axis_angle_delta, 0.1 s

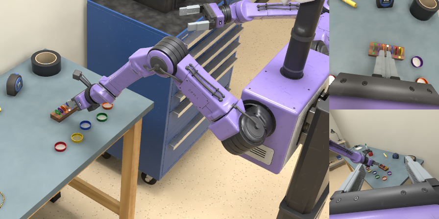R 503 -163 322, 66 75 -7, 75 -66 0, 94. L 702 220 78, 74 -4 -67, -4 -100 1, 3. Camera -290 1329 1305, 38 -67 -64, -83 -55 9

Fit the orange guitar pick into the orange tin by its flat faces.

right position: -0.1 0.1 0.1; rotation: -0.49 -0.78 0.40 0.1
left position: 0.1 -0.2 -0.4; rotation: 0.59 0.39 0.71 0.7; gripper: 0.7
